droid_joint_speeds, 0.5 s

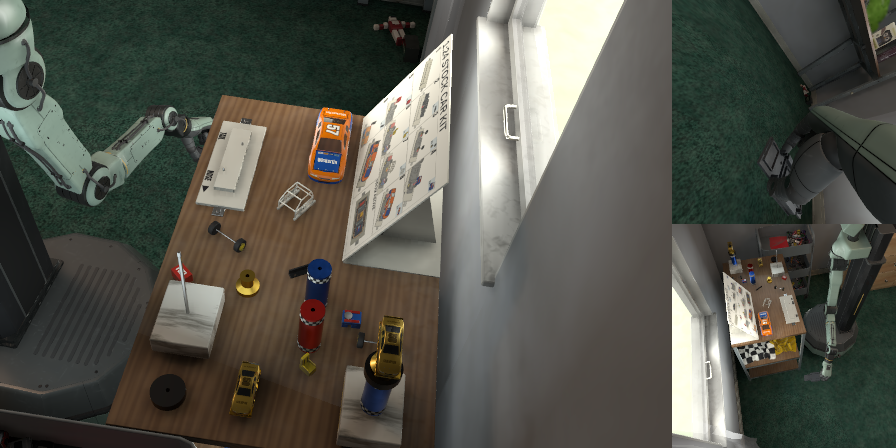R joints -80 11 73 -19 -45 -1, 232 555 361, 33 -3 -94, 13 99 1, 30, tips 20 22 149, 20 88 150, 8 54 76, -14 51 67. Torso joints 339. Camera 760 -844 1850, -5 63 -77, 98 18 9

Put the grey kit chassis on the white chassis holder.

[0.00, 0.00, -0.01, 0.00, 0.00, 0.00, 0.87, 0.000, 0.000, 0.000, 0.000, 0.000, 0.000, 0.000, 0.000, 0.000, 0.000, 0.000, 0.000, 0.088]
